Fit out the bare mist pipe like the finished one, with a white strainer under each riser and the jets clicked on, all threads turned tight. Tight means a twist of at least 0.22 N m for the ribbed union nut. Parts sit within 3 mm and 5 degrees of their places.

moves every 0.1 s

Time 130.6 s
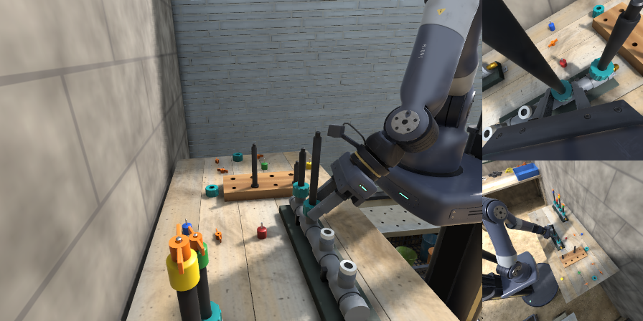C523 R532580368435575513520499598037e595460388

R499499502500527500500
R499499503500535500500
R500499503500539500500
R500499503501540500500
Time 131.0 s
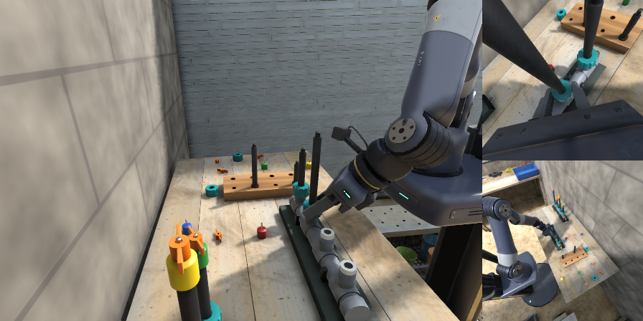C523 R532580368449575542562499578037e592465380

R501499503501540500500
R501499503501541500500
R501499503501541500500
R501499502501540500500
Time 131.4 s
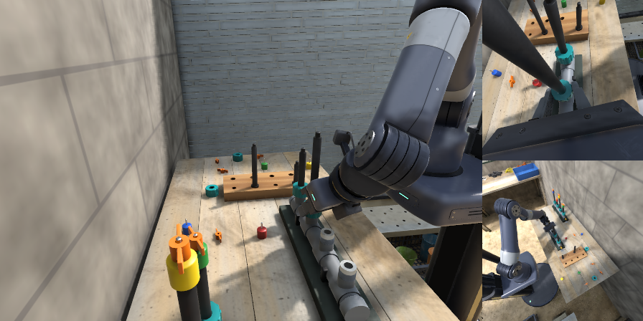C523 R533581369481575564596499529037e583474374

R501499502501540500500
R502499502500540500500
R502499502500540500500
R502499501500540500500
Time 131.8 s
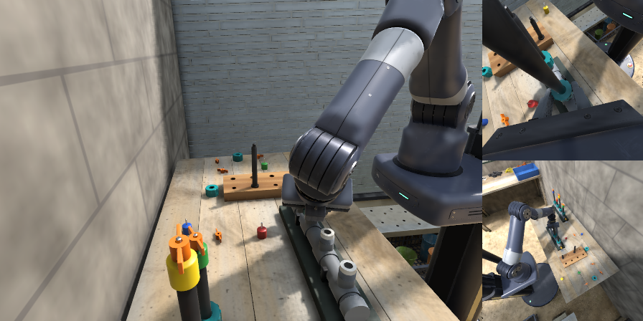C523 R534581369521574564595500470037e572482375

R502499501500540500500
R502499501500541500500
R502499500500541500500
R502499500500541500500
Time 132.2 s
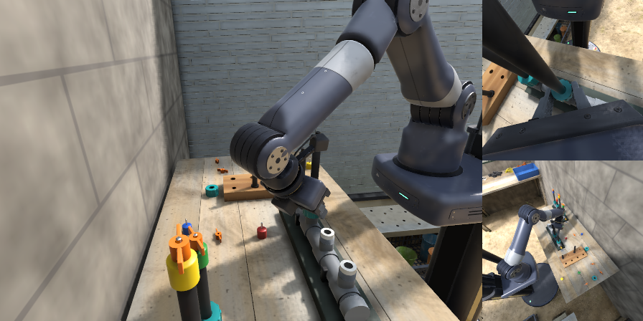C523 R534581368553574541561500421037e562487382

R501499500500540500500
R501499500500536500500
R501499500500531499500
R501499500500524499500
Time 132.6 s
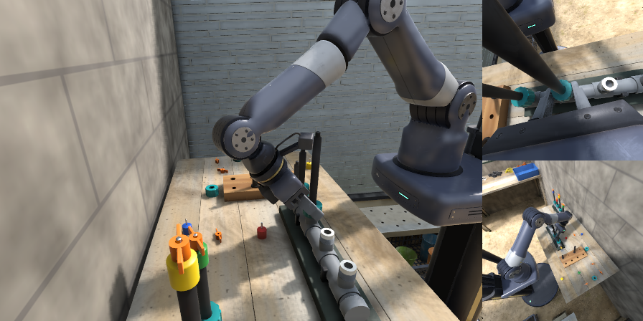C523 R534581368566574510514500401037e558486391

R501499501500493501500
hold
R501499501500493500500
hold
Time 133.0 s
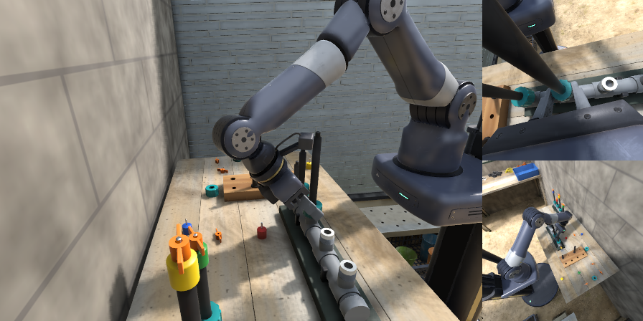C523 R534581368565574513520500402036e558486390

hold
R501498501499511499500
R502498500499521499500
R502498501499518499500
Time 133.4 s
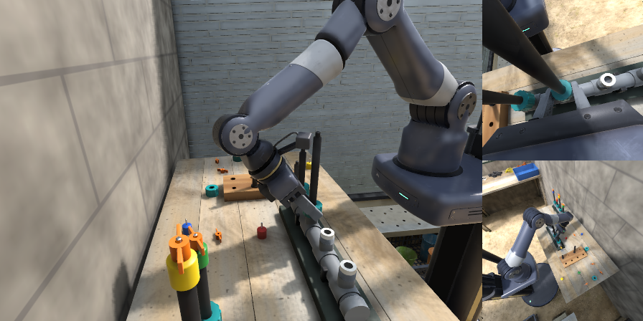C523 R534581368567574504506500400037e558485392

hold
hold
R501498501500503499512
hold
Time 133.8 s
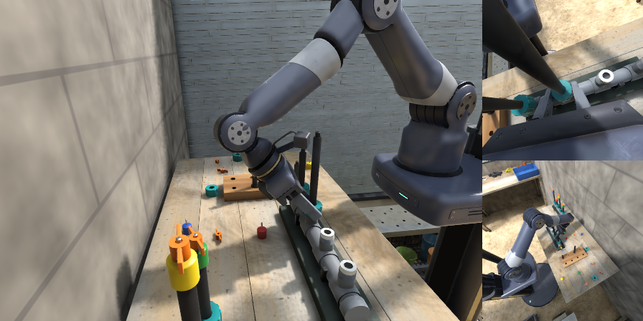C523 R535581368567574500500500400039e558485394

hold
hold
R500498500
R497494500
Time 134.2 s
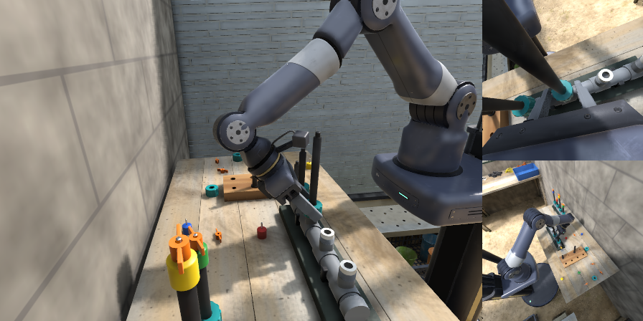C523 R534580368568574499499500400049e557485394

R492489501500500501500
R486483501
R481477501500500502482
R473471503500500506500
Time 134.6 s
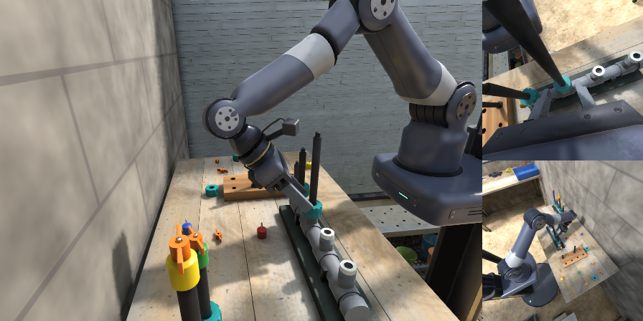C523 R528573368566575499499500400048e557485395

R467466507499500509500
R464469517499500511500
R467477529500500513500
R475491541500500515500
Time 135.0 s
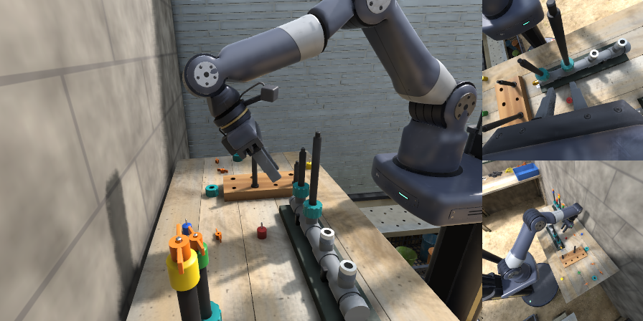C523 R513561375553584499499500400031e558481400

R486505549500500516500
R499512555500500517500
R511514555500499518500
R522514551500499518500
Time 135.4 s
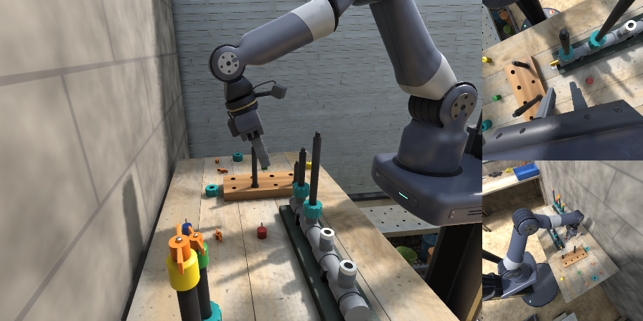C523 R513566398531595500499500400031e568468411

R529512546500500517500
R534511543500500515500
R537510539500500514500
R533509532500500510500
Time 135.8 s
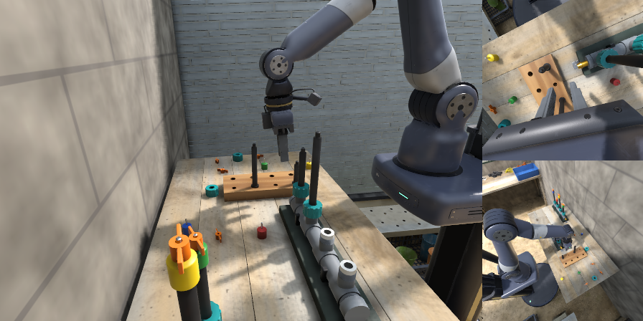C523 R527571416508600500499500400031e586456420

R526507525500500507500
R518505517500500504500
R512502510
R505501504
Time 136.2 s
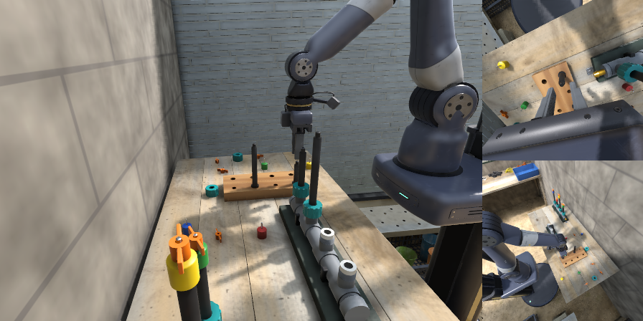C523 R536573423501600500499500400031e594453423

hold
hold
hold
R501499500500500501500
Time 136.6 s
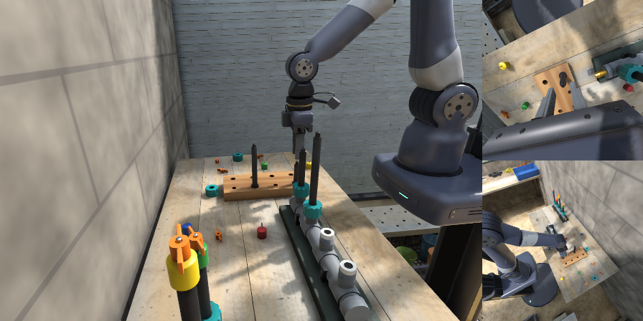C523 R536573423501600500499500400031e594453423

hold
R501503501
R500509501
R500516500
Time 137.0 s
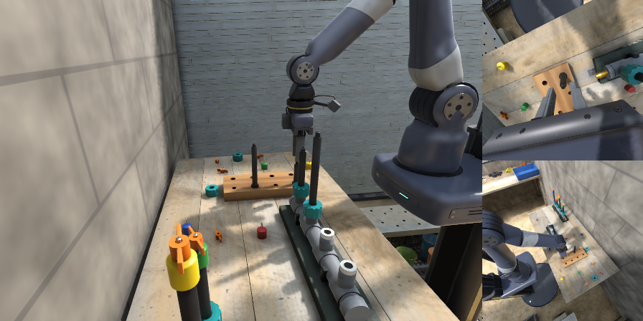C523 R536575423500600500499500400031e593453423

R500523500500501500500
R500525500
R500521500
R500515500
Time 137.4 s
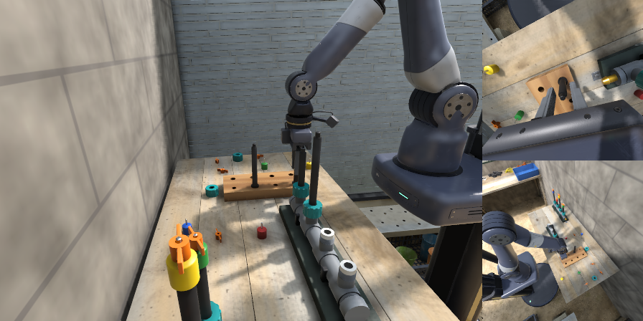C523 R536585423501600500498500400031e585456423

R501510501
R501505501
hold
R500500500
R500500500500500500478
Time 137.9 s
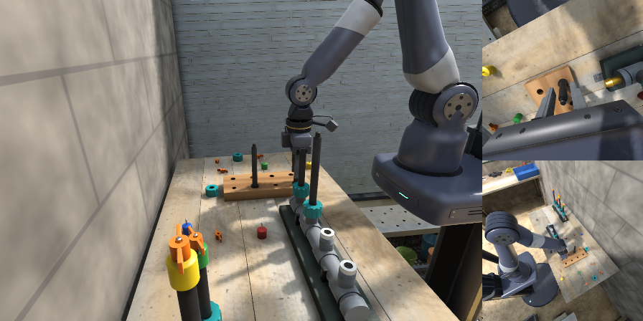C523 R536587423501600500498500400031e583458423

hold
hold
hold
hold
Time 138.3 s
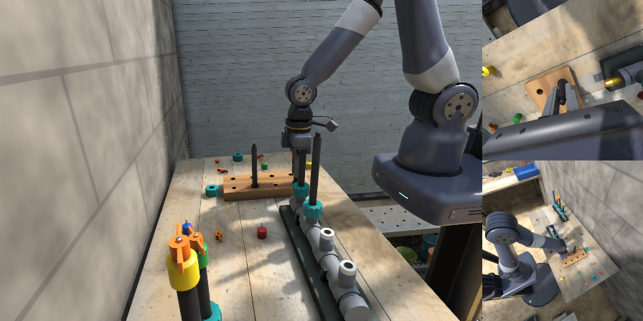C523 R536587423501600500498500400014e583458423

hold
R501499500500500500494
hold
hold
R500500501
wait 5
R501500500
hold
hold
R501492500
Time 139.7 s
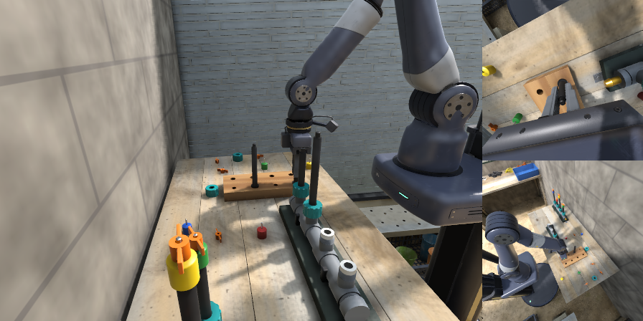C523 R536587423501600500498500400014e583458423

R502483498
R505470491
R510461482
R517461468
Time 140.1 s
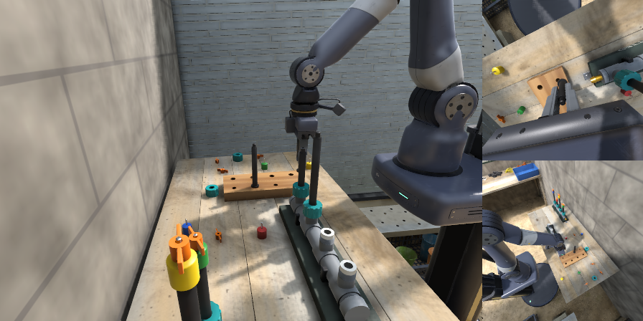C523 R539573417500600500498500400014e594453421

R523466455
R524472448
R523476445
R516478442499500500500
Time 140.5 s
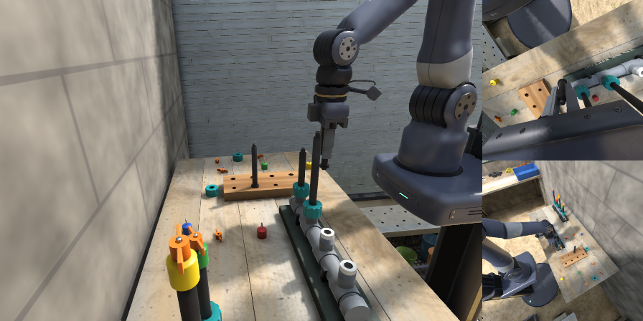C523 R547562394500600501498501400014e608449417

R508479440
R499479440
R491480442
R483483444
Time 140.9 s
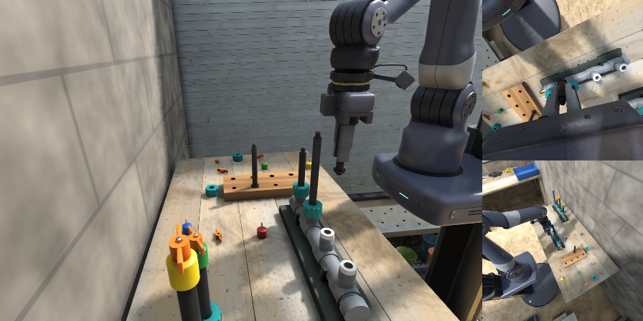C523 R545553369500600501498501400014e607450410

R479489447
R479503452
R483518460
R488531474
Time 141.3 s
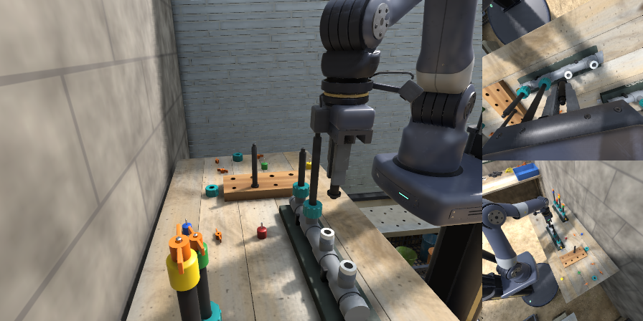C523 R536556350501600501498501400014e595456398

R493536487
R498529495
R500517499
R501507501
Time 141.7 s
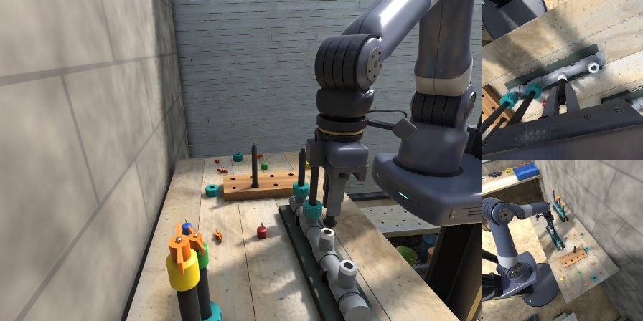C523 R535567347500600501498501400014e589460392

R500502501
hold
hold
hold
hold
R501499502
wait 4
R499500502
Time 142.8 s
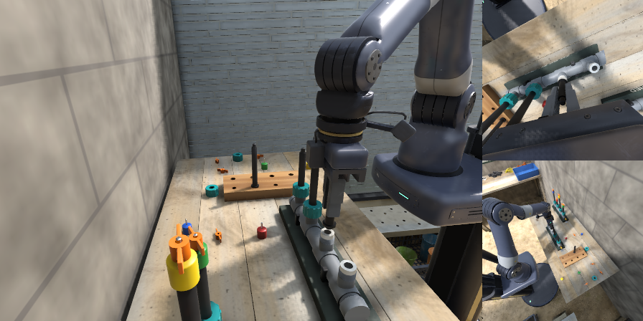C523 R535568347500600501498501400014e589460392

R499502502
R500503501
R501504501
R501504501
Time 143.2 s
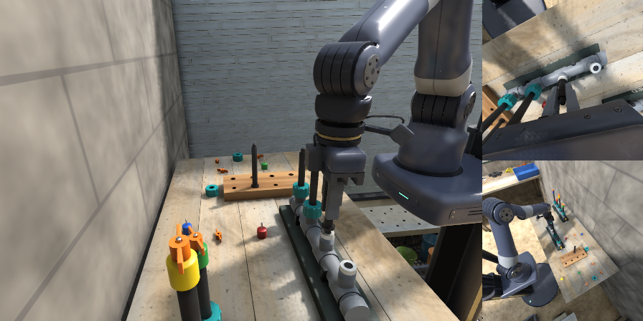C523 R535569348500600501498501400014e589461392

R500504501
R500503501
R500503501
R501503501
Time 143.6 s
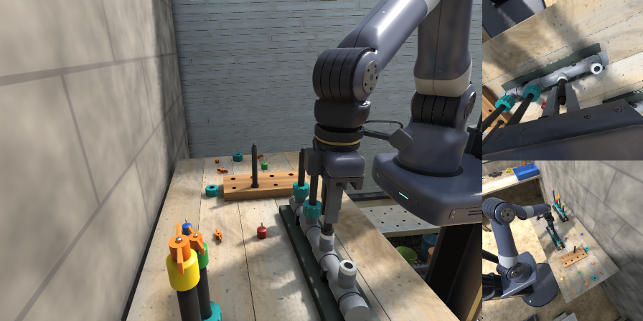C523 R535571348500600501498501400014e588461391

R501503501
hold
hold
R500500501500500500516
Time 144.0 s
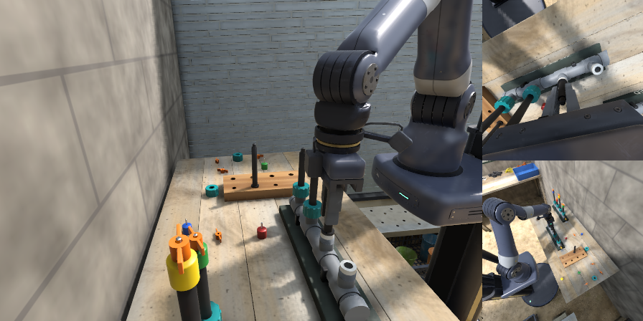C523 R535572348500600501498501400015e588462391

hold
hold
hold
R501498501
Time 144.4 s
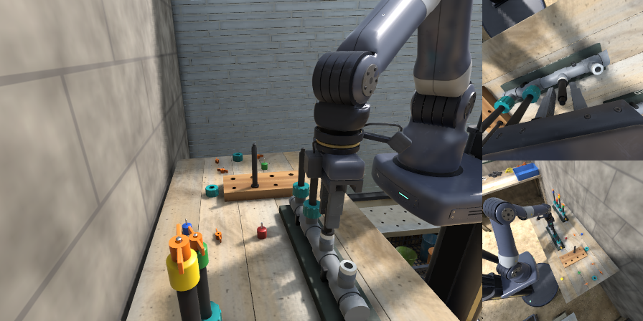C523 R535572348500600501498501400030e587462391

R501493501
R501488501
R500480501
R500473501500500500522
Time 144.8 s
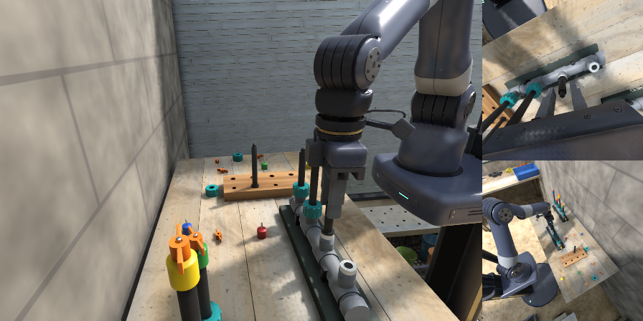C523 R535565348500600501498501400030e589460392

R501465501500499499500
R501459501500497498500
R501450501500495497500
R501443503500493497500
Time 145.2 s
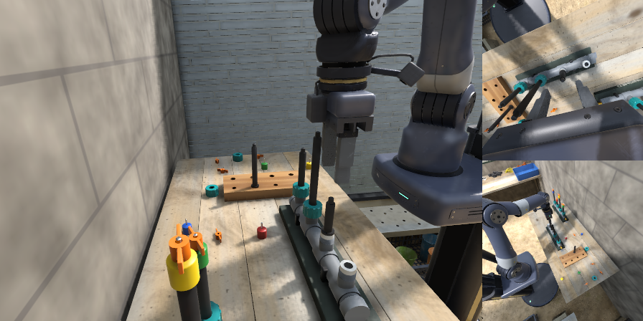C523 R535546347503600501504500400052e594457397

R498441509500491496500
R495448518501490495500
R490464532501490495500
R487484544501490495500
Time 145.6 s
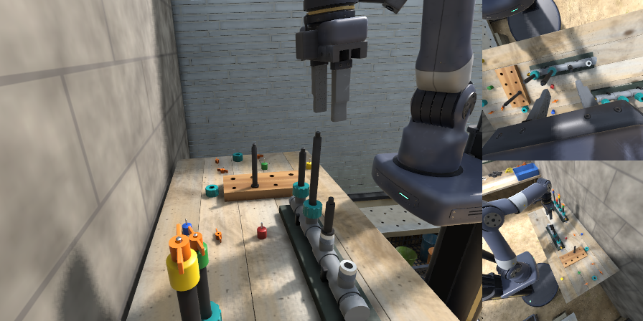C523 R532527357510600502518500402052e596454402

R484505552502489495500
R483519555502487494500
R483525555502487494500
R483527554503487494500
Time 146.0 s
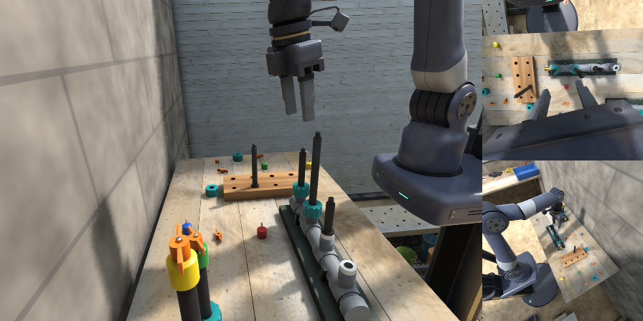C523 R525535381518598506536499407052e592455408

R483527553504486494500
R483527553504485495500
R483527554504485495500
R483527555504485495500
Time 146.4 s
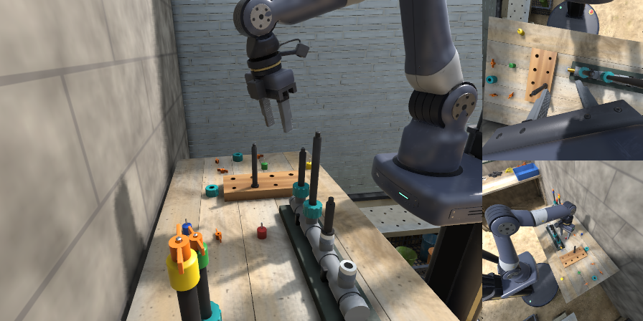C523 R519547404524596515556499417052e583458412

R483526554505485495500
R482527554505485495500
R482527554505485495500
R482527555506486496500
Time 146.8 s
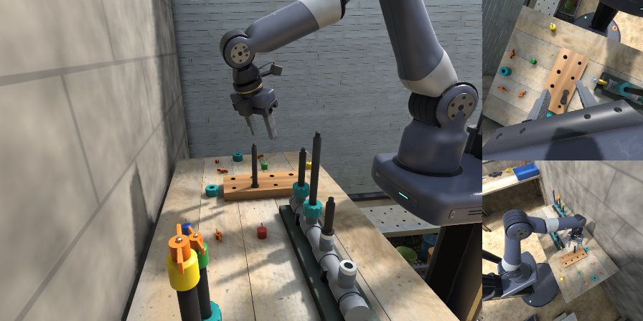C523 R512559427528592527573498431052e573464417

R482526554506486497500
R481526554505486497500
R480526554505487497500
R481526553506488498500
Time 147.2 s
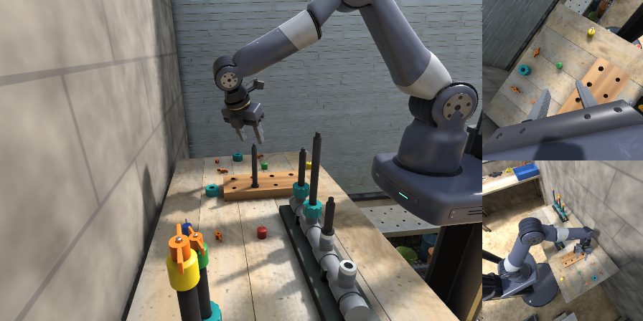C523 R505571451527588538584498446052e563472424

R481527554506488499500
R481527554505488499500
R481526552505490499500
R482525549504491499500
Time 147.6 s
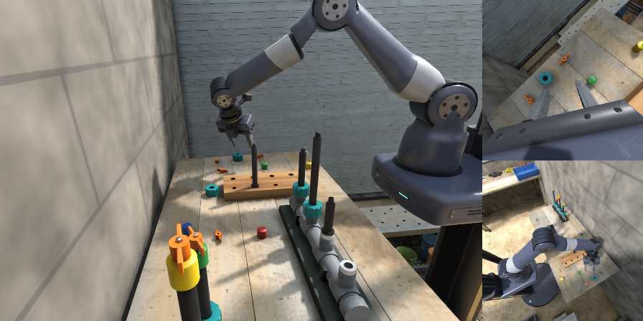C523 R498583474523585548592498460052e554482433

R484521542503493500500
R487516534503495501500
R491511522502497501500
R495506514501498500500
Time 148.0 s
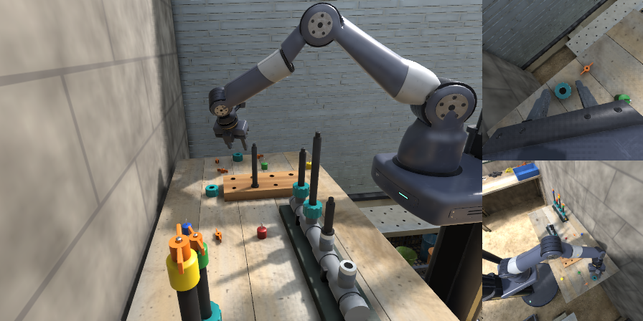C523 R494590487520583552594498467052e550491440

R497502506
hold
R501499500501500501500
R501499500
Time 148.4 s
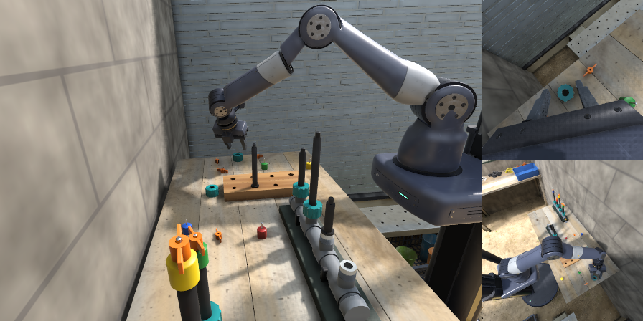C523 R493590488519583553594499467052e549492441

hold
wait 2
R501499499
hold
R502499499
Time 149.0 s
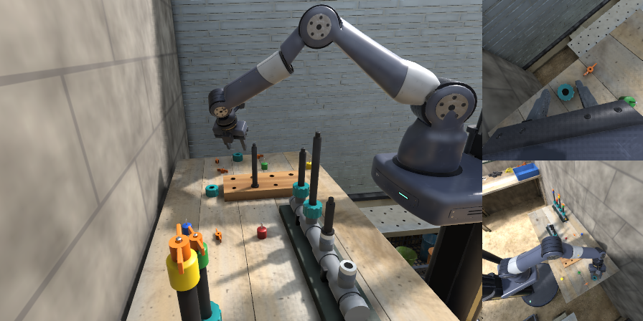C523 R493590488519583553594499467052e549492441

hold
hold
hold
R501506500
R501514500
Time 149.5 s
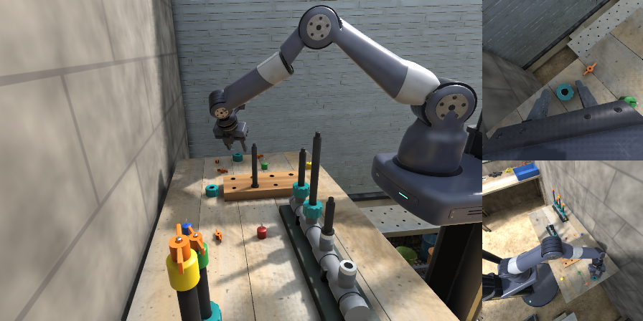C523 R493592488519583553594499467052e549492441

R501519500
R500519500
R501515500
R501509500
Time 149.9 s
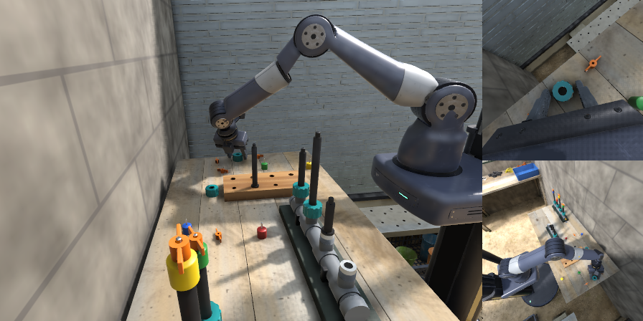C523 R493599488519583553594499467052e547497441

R501504500
hold
hold
R501499500499500500476
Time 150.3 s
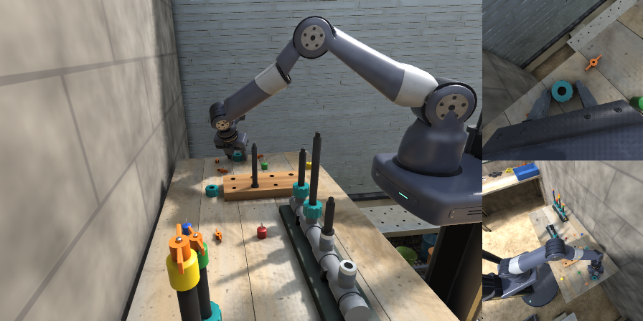C523 R493600488519583552594499467052e546497441

hold
hold
hold
hold
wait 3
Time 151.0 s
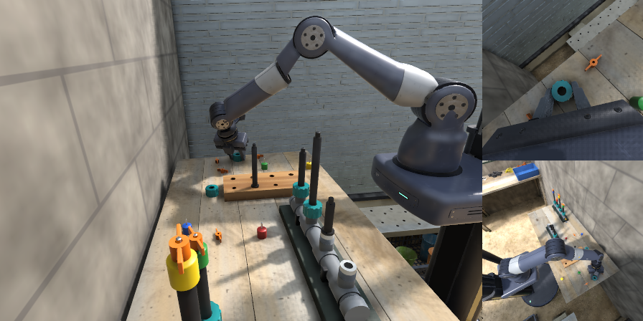C523 R493600488519583552594499467037e546497441

R501493500
R501486499500499500500
R503474493500496500500
R506465485500493500500
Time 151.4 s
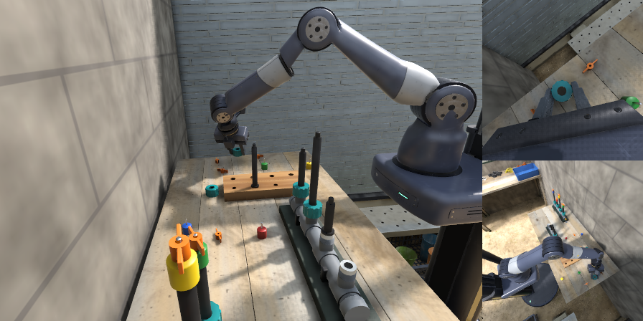C523 R494592486517583553596499471037e549493440

R510460473500490500500
R514461461500488500500
R516465453500485500500
R518470451500484500500
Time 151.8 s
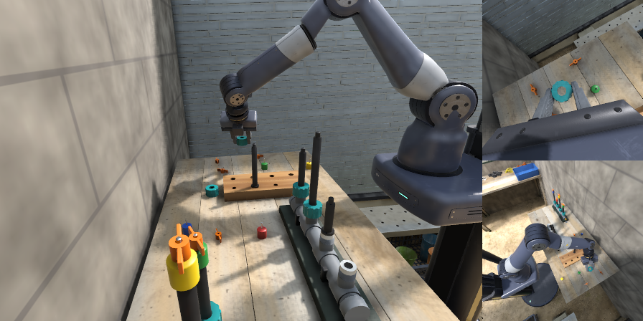C523 R499577468506583555600499491037e560476430

R518472449500483500500
R518474449500482500500
R518474448500481499500
R518474448499480499500
